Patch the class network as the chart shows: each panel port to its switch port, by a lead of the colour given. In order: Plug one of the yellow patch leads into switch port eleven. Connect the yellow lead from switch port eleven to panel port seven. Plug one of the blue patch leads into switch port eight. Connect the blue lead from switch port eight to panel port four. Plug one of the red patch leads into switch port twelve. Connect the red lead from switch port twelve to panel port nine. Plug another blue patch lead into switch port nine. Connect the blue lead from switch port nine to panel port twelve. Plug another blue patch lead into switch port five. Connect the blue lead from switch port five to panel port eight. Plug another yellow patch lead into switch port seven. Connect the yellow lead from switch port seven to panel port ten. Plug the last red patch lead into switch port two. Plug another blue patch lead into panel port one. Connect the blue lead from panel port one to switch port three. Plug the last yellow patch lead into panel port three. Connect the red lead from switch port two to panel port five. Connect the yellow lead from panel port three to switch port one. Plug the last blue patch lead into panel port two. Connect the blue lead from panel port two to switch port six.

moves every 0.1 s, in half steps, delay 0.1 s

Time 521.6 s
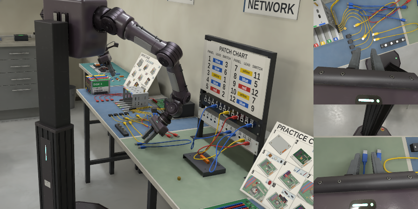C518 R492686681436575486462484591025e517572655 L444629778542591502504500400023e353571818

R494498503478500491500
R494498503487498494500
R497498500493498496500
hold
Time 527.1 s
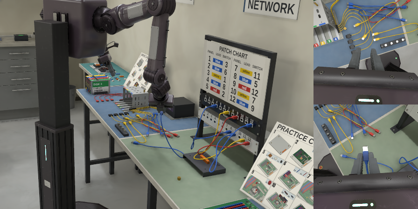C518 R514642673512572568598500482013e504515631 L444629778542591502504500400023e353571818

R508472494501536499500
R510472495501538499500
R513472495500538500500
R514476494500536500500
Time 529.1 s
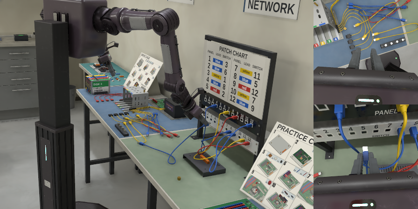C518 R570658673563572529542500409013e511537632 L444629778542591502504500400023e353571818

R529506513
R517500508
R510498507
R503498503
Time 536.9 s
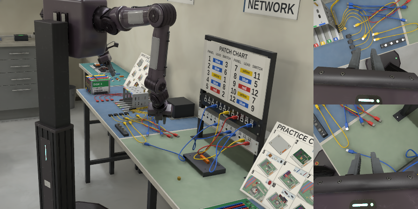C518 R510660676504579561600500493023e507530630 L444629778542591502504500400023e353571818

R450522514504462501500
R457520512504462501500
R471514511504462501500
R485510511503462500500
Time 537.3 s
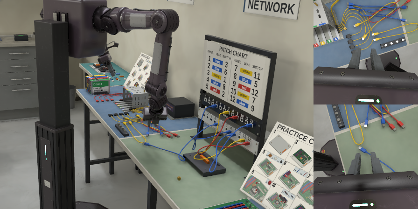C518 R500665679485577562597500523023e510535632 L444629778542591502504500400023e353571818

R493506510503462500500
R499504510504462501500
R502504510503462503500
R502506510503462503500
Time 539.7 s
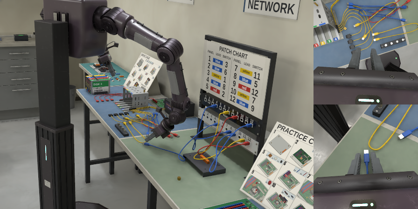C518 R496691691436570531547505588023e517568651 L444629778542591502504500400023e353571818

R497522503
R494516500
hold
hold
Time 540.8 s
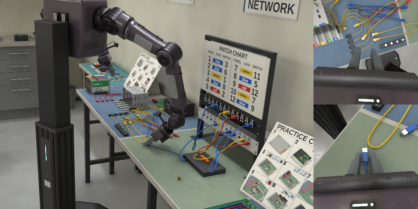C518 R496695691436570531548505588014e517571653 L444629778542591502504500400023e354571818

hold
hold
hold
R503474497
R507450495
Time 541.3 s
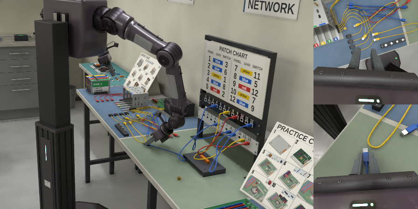C518 R497693691436570531548505588013e517570652 L444629778542591502504500400023e354571818

R514436491500506500500
R519434488500512500500
R525438482500522500500
R530442479503532500500
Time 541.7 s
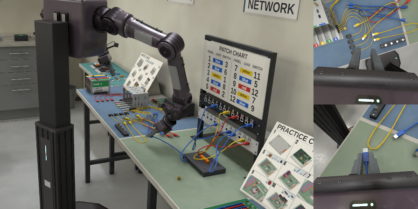C518 R501679688439571536556505583013e517557644 L444629778542591502504500400023e353571818

R534444477503536500500
R534446477501536499500
R534446477501536499500
R534446477501538499500
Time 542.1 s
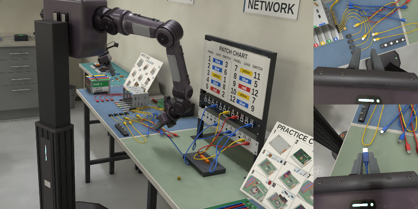C518 R510667683452571552576504564013e514543636 L444629778542591502504500400023e353571818

R534446477501538499500
R534446477501538499500
R534446477503536500500
R534446477501536499500
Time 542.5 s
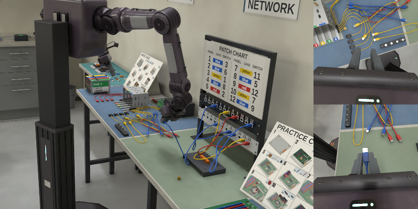C518 R518655678470571564592503540013e509530632 L444629778542591502504500400023e353571818

R534446477501536499500e466456477
R533448476501538499500
R534448477501538499500
R534446477500536497500
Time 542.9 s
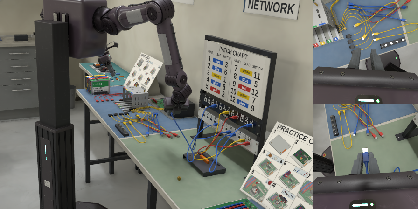C518 R526644673490571570599502512013e502521627 L444629778542591502504500400023e353571818

R533446479501536499500
R533446479501536499500
R534446477500536497500
R534448477500536497500
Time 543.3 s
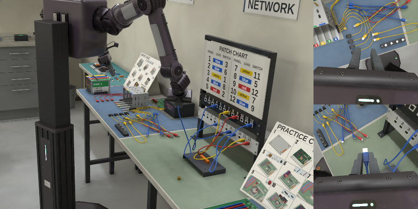C518 R535632668511571570599501484013e492512623 L444629778542591502504500400023e353571818

R536456476500536500500
R539464476500536500500
R544480473499538499500
R548496471499538499500
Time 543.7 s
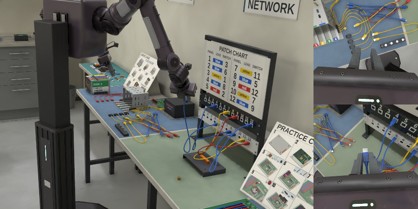C518 R544625663531571564590500456013e484508621 L444629778542591502504500400023e354571818

R548504471501536499500
R548506471501536499500
R550506469499538499500
R550506469500538500500
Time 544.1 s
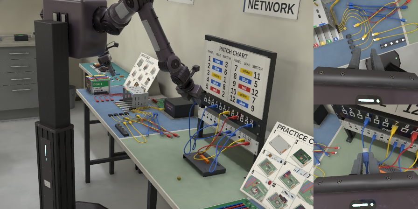C518 R556626656548570553574500433013e483511619 L444629778542591502504500400023e354571818

R550504469500536500500
R550504469499536499500
R548506474499536499500
R548510477500534500500
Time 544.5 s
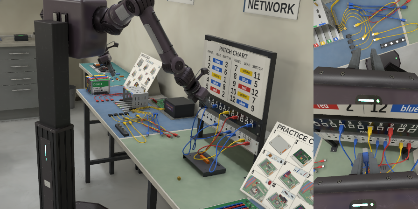C518 R568628650560570538553500415013e484515618 L444629778542591502504500400023e353571818

R549520488500524500500
R545530501499514499500
R542536511
R538534515500502500500
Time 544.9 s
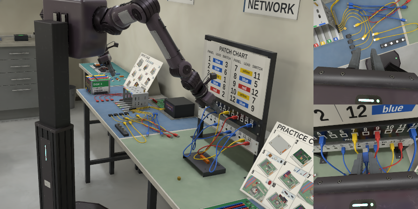C518 R579635649565570530541500409013e492523619 L444629778542591502504500400023e354571818

R532520516
R525508512
R515500508
R509498505
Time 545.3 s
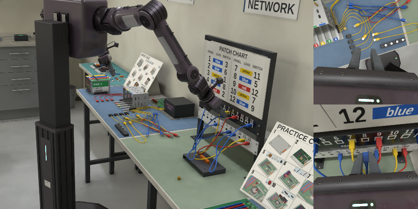C518 R585638652565570529541500409013e497527621 L444629778542591502504500400023e353571818

hold
hold
hold
R501496501499500501500
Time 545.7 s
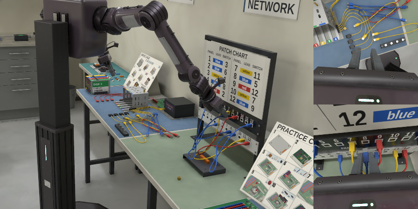C518 R586638653565570530541500409013e497528621 L444629778542591502504500400023e353571818

R506496503
R507496501497500503500
R509496502
R510496504
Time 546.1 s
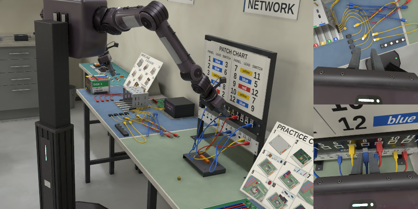C518 R588638653563572528541500409013e498528622 L444629778542591502504500400023e353571818

R510496504
R509498505
R510498507
R509498505
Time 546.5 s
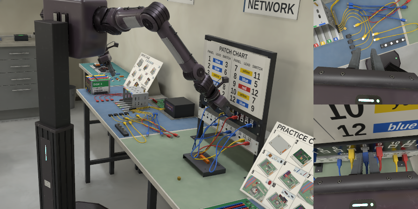C518 R590638654563572528541500409013e499529623 L444629778542591502504500400023e353571818

R512498505
hold
hold
hold
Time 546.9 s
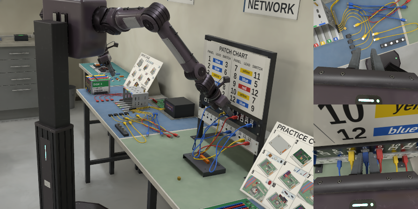C518 R591638655563572528541500409013e500529623 L444629778542591502504500400023e354571818

R512496505
R519494509503500497500
R525492512503500494500
R530490514502500491500
R530490514
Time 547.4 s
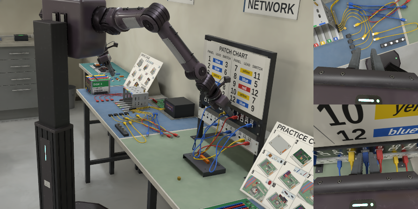C518 R592638655562573528541500409013e501530624 L443629778542591502504500400023e354571818

R523490510
R514492505503502494500
R506494503501502496500
R499496499501500499500
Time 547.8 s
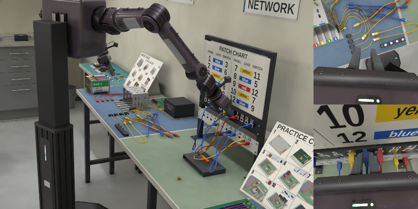C518 R593638655563572528541500409013e501530623 L444629778542591502504500400023e354571818

R493498499
R493498499500500500500
hold
hold
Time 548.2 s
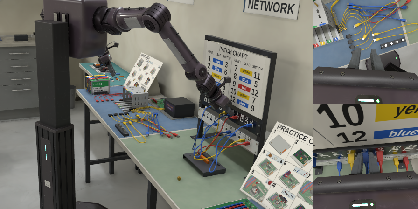C518 R593638655563572528541500409013e500529623 L444629778542591502504500400023e353571818

hold
R493498499500500500510
hold
hold
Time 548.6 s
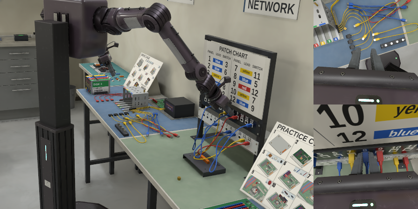C518 R593638655564572528541500409013e500529623 L444629778542591502504500400023e353571818

hold
hold
hold
R494496497
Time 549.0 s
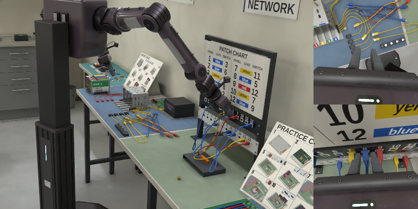C518 R592638655563572528541500409023e500529623 L444629778542591502504500400023e353571818

R483486492
R465474485
R447464476
R432458473500498500500
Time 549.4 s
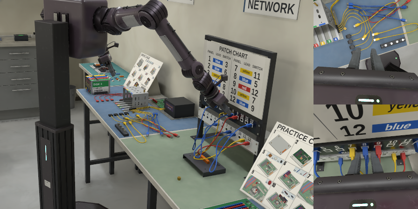C518 R585633652563572528541500409023e494524620 L444629778542591502504500400023e353571818

R420458478500496500500
R412462490500492500500
R407472513500484500500
R405482535501478499500
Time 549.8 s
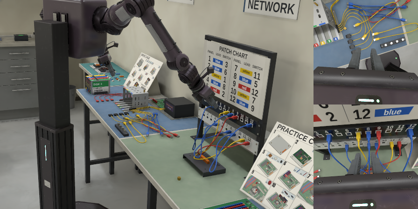C518 R566625650561572532547500412023e481513617 L444629778542591502504500400023e353571818

R407488548501476499500
R409494555500474500500e473478500
R418508563500470500500
R427520571503470500500
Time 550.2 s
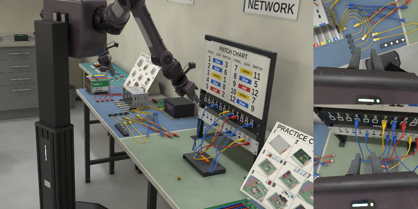C518 R547624662554572544564499423023e476508617 L444629778542591502504500400023e354571818

R431530575501470501500
R436534579500470500500
R437538581500470500500
R436536579500470500500
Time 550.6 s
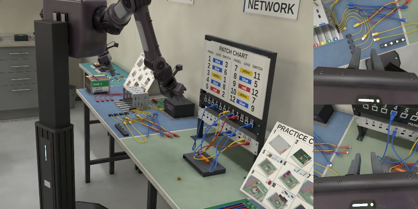C518 R533632679542572555579500439023e484513618 L444629778542591502504500400023e354571818

R436536579501470499500
R434536581501470499500
R436536579500468500500
R436536579500468500500
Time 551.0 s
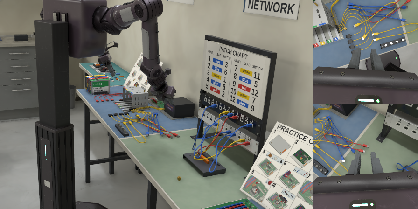C518 R519641697528571564592500460023e495522621 L444629778542591502504500400023e354571818

R436536579501470501500
R436536579501470501500
R436536579500470500500
R436536579500470500500
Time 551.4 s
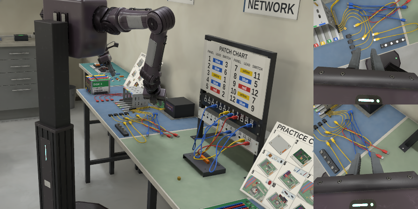C518 R505649715512571569598500482023e508536629 L444629778542591502504500400023e354571818

R436534579500470500500
R438534579500470500500
R437536581500470500500
R436536579500470500500e536564573
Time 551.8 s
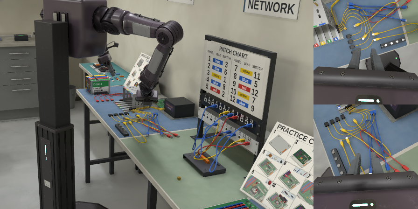C518 R491658733496571571600500506023e517551641 L444629778542591502504500400023e354571818

R436534579500470500500
R438534579500470500500
R438538576500472500500
R444540571500474500500
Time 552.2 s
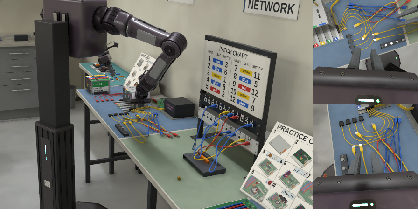C518 R478666751480570568596500528023e522564659 L444629778542591502504500400023e354571818

R457550553500480500500e502548578
R473556535500490500500e494544565
R487548518500496500500
R493534507
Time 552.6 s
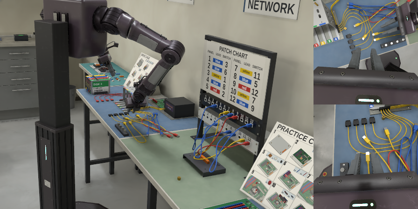C518 R471678760473570566593501538023e521574673 L444629779542591502504500400023e354571818

R499516501
hold
hold
R499498499
R499502499
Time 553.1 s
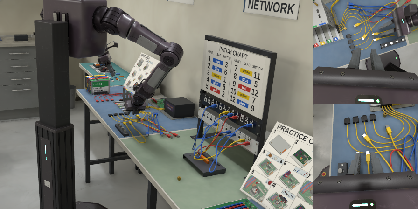C518 R471680761473570566593501538023e520575674 L444629778542591502504500400023e354571818

R499516504
R498532511
R498542514500502500500
R498544514
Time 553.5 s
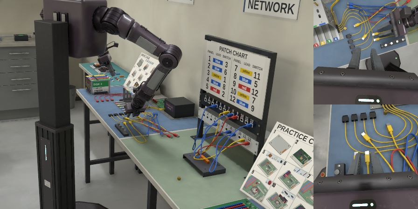C518 R471687763473570566593501537023e518580678 L444629778542591502504500400023e354571818

R498540509
R497534503
R497524500
R497514500e495508514
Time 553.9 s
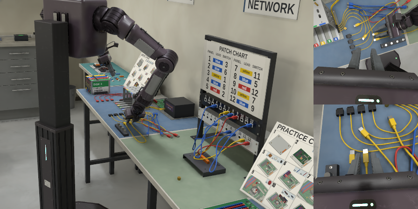C518 R470694764473571566593501537023e515585681 L444629778542591502504500400023e354571818

hold
R500500500
hold
R499500499501502499477
hold
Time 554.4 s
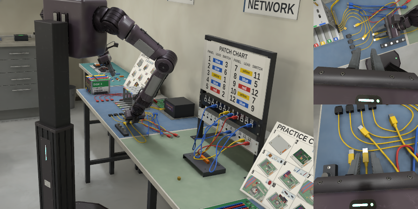C518 R471695765474570566593500537023e515585682 L444629778542591502504500400023e354571818

R499498499500500500500
hold
hold
hold
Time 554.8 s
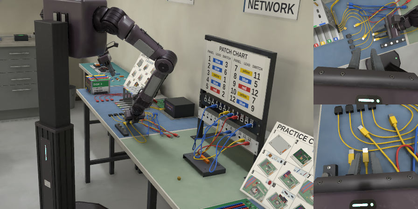C518 R470695765474570566593500536013e515585682 L444629778542591502504500400023e354571818

hold
hold
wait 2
R500474494
R504446490
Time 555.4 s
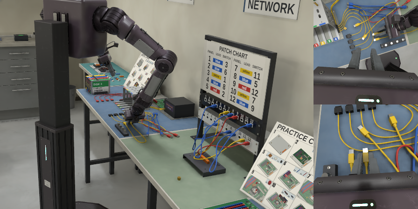C518 R471693764474570566593500536013e516584681 L444629778542591502504500400023e354571818

R516432485
R529428480500500500500
R546430480500502500500e526438459
R560432479500504500500
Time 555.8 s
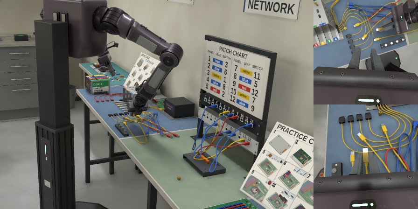C518 R477678760475571566594500535013e522572672 L444629778542591502504500400023e354571818

R568434478500504500500
R570434477500504500500
R570434477500504500500
R567438471500506500500
